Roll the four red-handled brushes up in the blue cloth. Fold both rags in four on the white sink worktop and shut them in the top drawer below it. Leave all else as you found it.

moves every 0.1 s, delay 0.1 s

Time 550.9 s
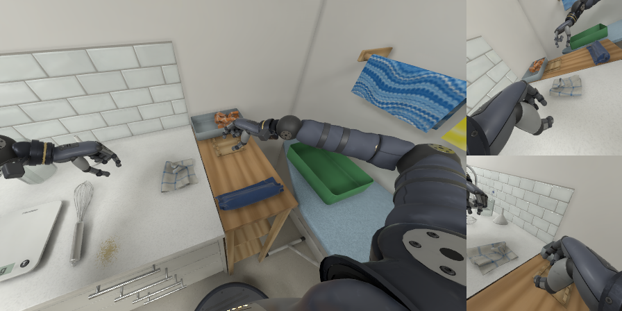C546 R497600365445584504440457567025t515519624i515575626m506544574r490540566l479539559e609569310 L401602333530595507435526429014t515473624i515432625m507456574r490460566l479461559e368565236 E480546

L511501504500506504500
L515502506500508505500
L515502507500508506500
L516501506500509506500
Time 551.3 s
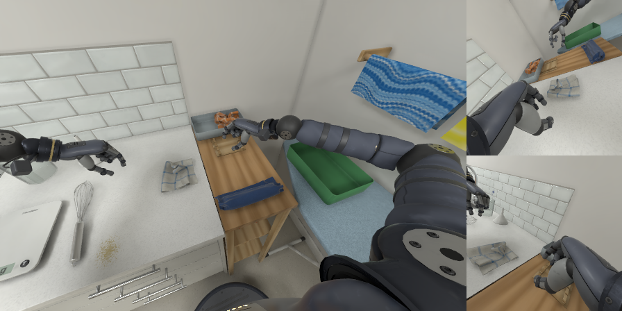C546 R497600365445584504440457567025t515519624i515575626m506544574r490540566l479539559e609569310 L405603335526596505429523434016t515474624i515431625m507456575r490460566l479461559e369565240 E480546

L517501506500510506500
L518502507500510507500
L519502508500511507500
L521501508500512508500
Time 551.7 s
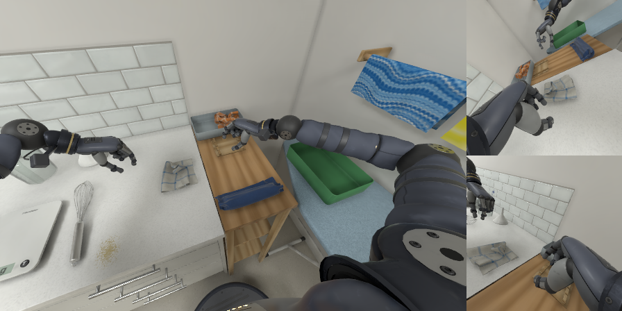C546 R497600365445584504440457567025t515519624i515575626m506544574r490540566l479539559e609569310 L412604338517599502418515445016t515474624i515431625m507456575r490460566l479461559e372565248 E480546

L522502508500512508500e512491524
L523502509500513508500
L523503509501514509500
L523505507502514509500
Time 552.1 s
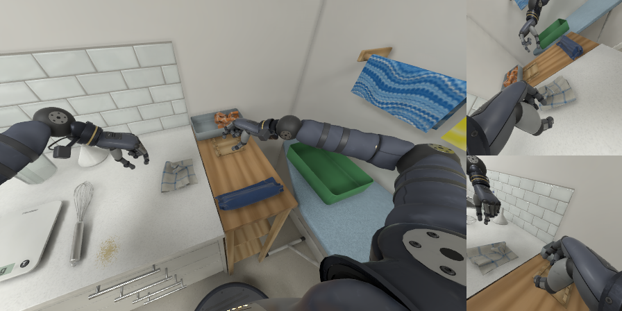C546 R497600365445584504440457567025t515519624i515575626m506544574r490540566l479539559e609570310 L422605342504600500407504463016t515474624i515431625m507456575r490460566l479461559e379562261 E480546

L521507506504514508500
L519507505505514508500
L518508505505513508500
L517508505504513508500
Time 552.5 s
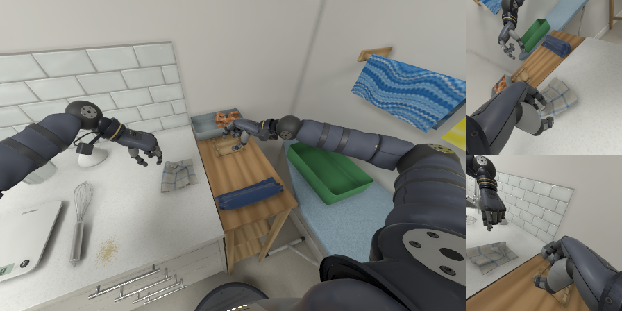C546 R497600365445584504440457567025t515519624i515575626m506544574r490540566l479539559e609570310 L429607344493600505402494481016t515474624i515431625m507456575r490460566l479461559e383561267 E480546

L517508504504513507500
L517507504504512506500
L515507503504511506500
L513507503504510506500
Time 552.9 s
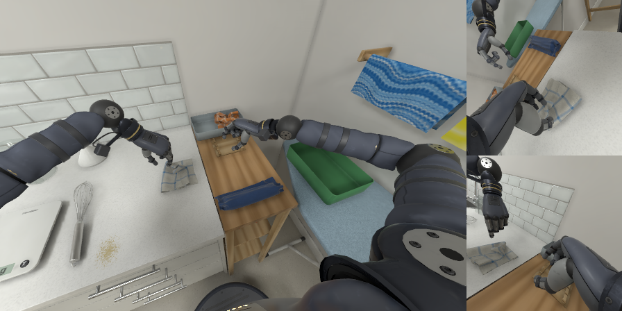C546 R497600365445584504440457567025t515519624i515575626m506544574r490540566l479539559e609570310 L436611347484598513401484499016t515474624i515431625m507456575r490460566l479461559e389561272 E480546

L513506503504510506500
L512506503503509505500e508496507
L512506503503508505500
L510505503503508505500
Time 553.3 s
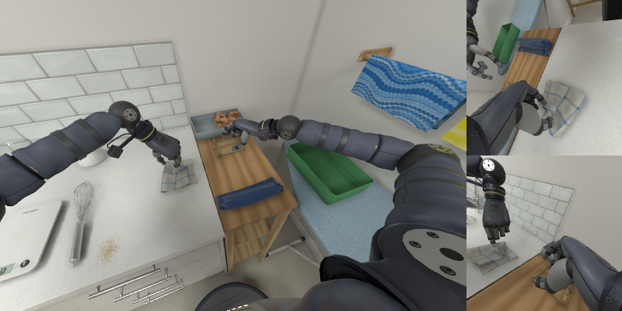C546 R497600365445584504440457567025t515519624i515575626m506544574r490540566l479539559e609570310 L442614349478595522404474514016t515474624i515431625m507456575r490460566l479461559e393560277 E480546

L509504502503508504500
L505502501
L502501500
L500500500500500500500
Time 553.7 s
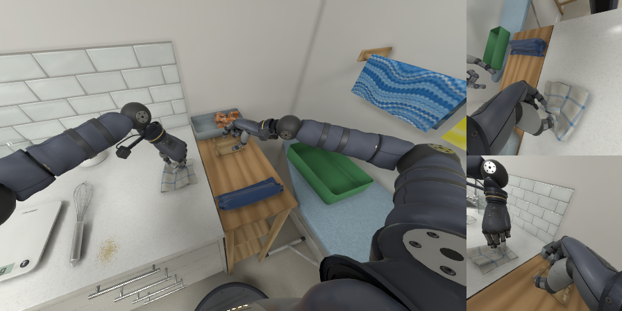C546 R497600365445584504440457567025t515519624i515575626m506544574r490540566l479539559e609569310 L445615350475593527407469521016t515474624i515431625m507456575r490460566l479461559e395560278 E480546

hold
L500500500
L499503500
L498507500
L497510500
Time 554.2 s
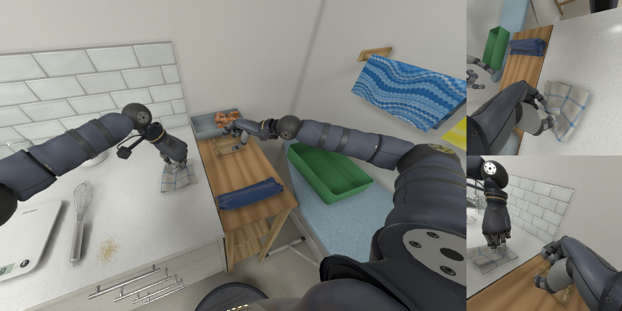C546 R497600365445584504440457567025t515519624i515575626m506544574r490540566l479539559e609569310 L445616350475593527407469521016t515474624i515431625m507456575r490460566l479461559e396561279 E480546

L497510500
L498511499
L498511499
L498510499
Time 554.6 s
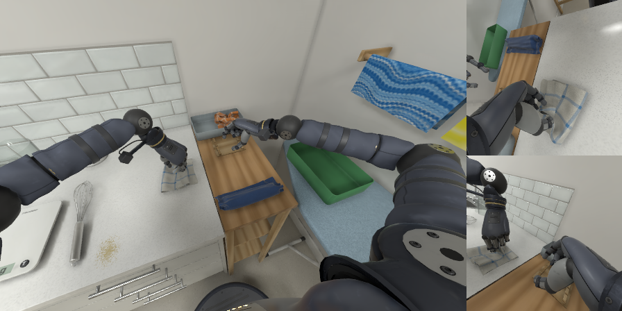C546 R497600365445584504440457567025t515519624i515575626m506544574r490540566l479539559e609569310 L444621350475593527407469521016t515474624i515431625m507456575r490460566l479461559e395563278 E480546

L498508500
hold
L500501500
hold
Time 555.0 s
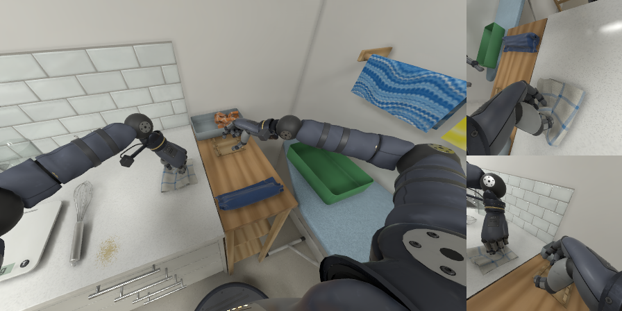C546 R497600365445584504440457567025t515519624i515575626m506544574r490540566l479539559e609569310 L444623350475593527407469521016t515474624i515431625m507456575r490460566l479461559e395565278 E480546

hold
L500500500500501500500t500496500i500504500
L500500499
Lt500496500i500504500
L500499500501500501500t500496500i500504500
Li500504500
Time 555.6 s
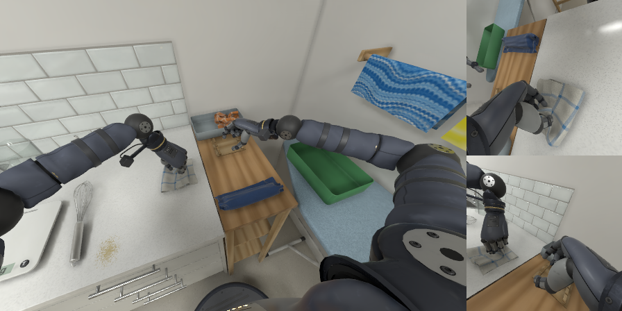C546 R497600365445584504440457567025t515519624i515575626m506544574r490540566l479539559e609569310 L444623350475593527408469522009t515470624i515436625m507456575r490460566l479461559e395565278 E480546

L500500500500500500500t499497500i500504500
Lt499497500i500504500
Lt500497500i501504500
Lt500496500i500505500
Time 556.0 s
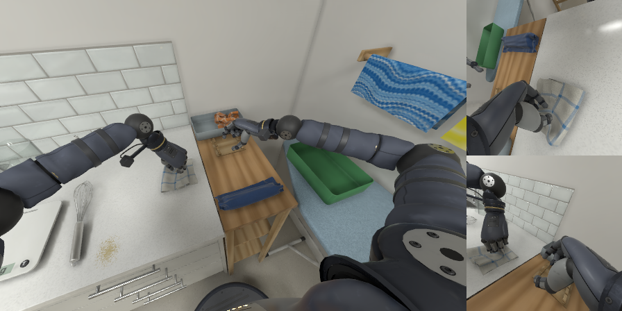C546 R497600365445584504440457567025t515519624i515575626m506544574r490540566l479539559e609569310 L444623350475593527408469522003t515466624i516441625m507456575r490460566l479461559e395565278 E480546

Lt500496500i500505500
Lt500496500i500505500
Lt500496500i501505500
Lt500496500i501505499
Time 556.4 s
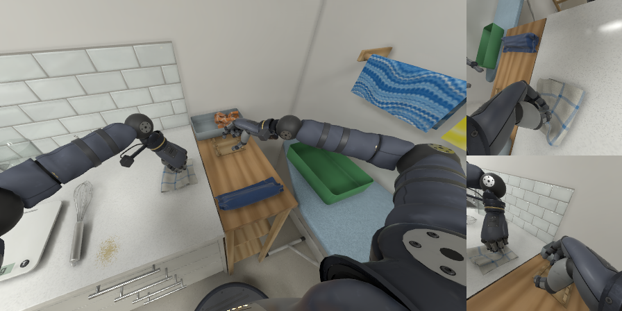C546 R497600365445584504440457567025t515519624i515575626m506544574r490540566l479539559e609569310 L444623350475593527408469522000t515462624i516446626m507456575r490460566l479461559e395565278 E480546

Lt500495500i501506498
Lt500493500i501506498
Lt500495499i500503499
Lt501488495i502512496m500500498r500500499l500500499
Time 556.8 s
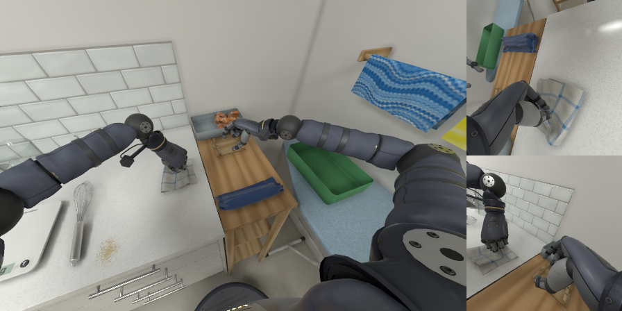C546 R497600365445584504440457567025t515519624i515575626m506544574r490540566l479539559e609569310 L444623350475593527408469522000t515461626i516446626m507456575r490460566l479461559e395565278 E480546

Lt502479491i503521491m500500497r500500497l500500497
Lt503474488i505526488m500500497
Lm500500497r500500497l501499497
L500498500500499500500t502474489m500500497r500500497
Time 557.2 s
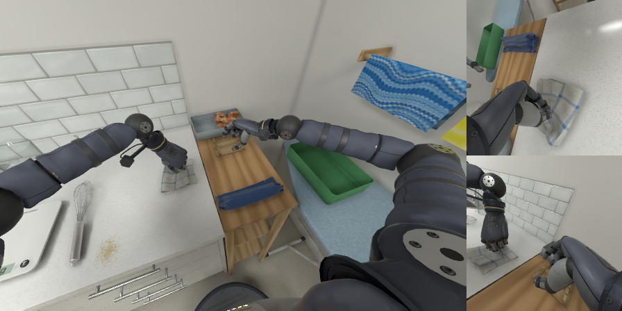C546 R497600365445584504440457567025t515519624i515575626m506544574r490540566l479539559e609569310 L444623350475593527408469522000t516461625i519448626m507456572r490460564l479461557e395565278 E480546

L500496501500495500500m500500497r500500497l501499498
L500494502499492499500m500500497r500500497l500500498
L500492503499489499500m500500497r500500497l500500498
L500491504499487499500m500500497l500500498
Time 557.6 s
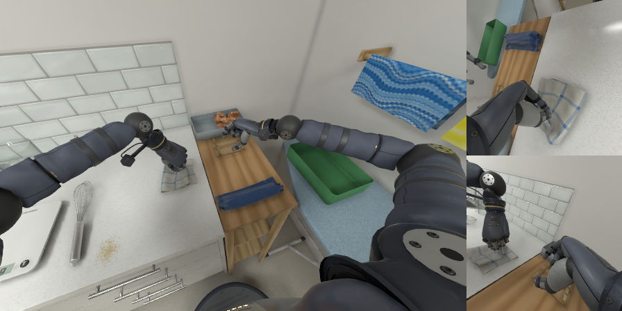C546 R497600365445584504440457567025t515519624i515575626m506544574r490540566l479539559e609569310 L444622350474593525406469516000t515461625i517448626m507456568r490460560l479460554e395564278 E480546

L500491504498487499500m500500497r500499498l500499498e501492502
L500491504498488499500m500500497r500499498e501491502
L500492503499489500500m500499498
L500494502499492500500r499499499l500499499
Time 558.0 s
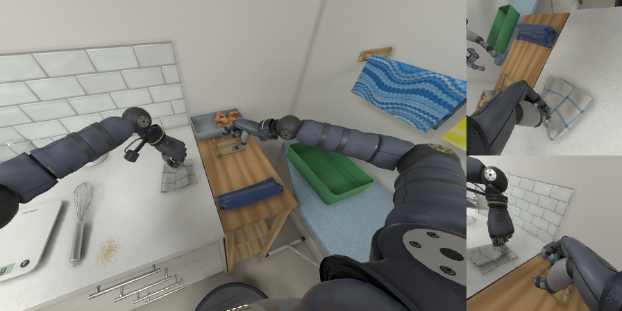C546 R497600365445584504440457567025t515519624i515575626m506544574r490540566l479539559e609569310 L443618352471594518404471499000t515461625i517448626m507456564r490459557l479459552e395561278 E480546

L500496501500496500500
Lr500499499
Lr500499499
hold
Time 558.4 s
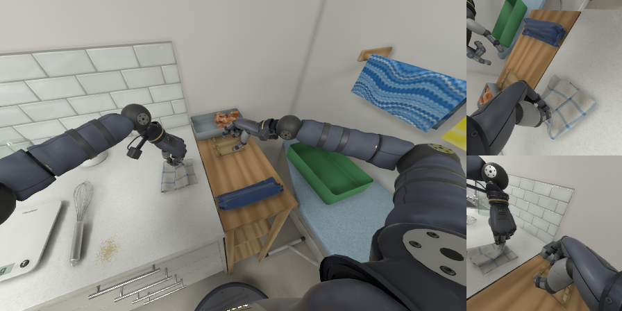C546 R497600365445584504440457567025t515519624i515575626m506544574r490540566l479539559e609569310 L443616352470594515405471492000t515461625i517448626m507455563r490458556l478458551e395560278 E480546

L500500500500498499500
L500500501499494499500
L500499502498491499500r500499500
L501498503498490499500
L501498503499490499500
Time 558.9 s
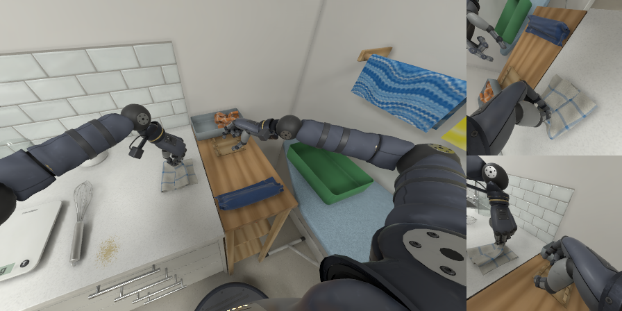C546 R497600365445584504440457567025t515519624i515575626m506544574r490540566l479539559e609569310 L444616352470595511405472485000t515461625i517448626m507455563r490457556l478458551e396560279 E480546

L500498503499489499500
L500498503498489499500
L500498504498488499500
L500498504498488499500
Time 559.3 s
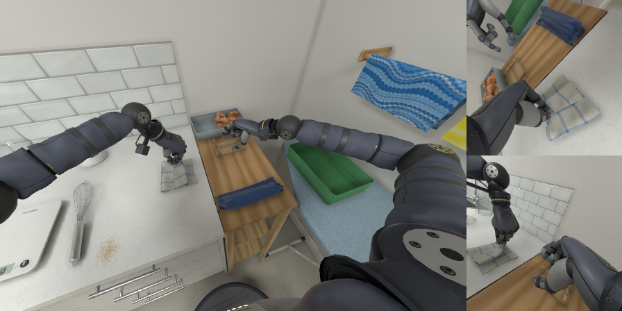C546 R497600365445584504440457567025t515519624i515575626m506544574r490540566l479539559e609569310 L444616354470595504408473471000t515461625i517448626m507455563r490457556l478458551e396560279 E480546

L501498503498487499500
L501498503498487499500
L501498504498486498500e502494502
L500498504498485498500
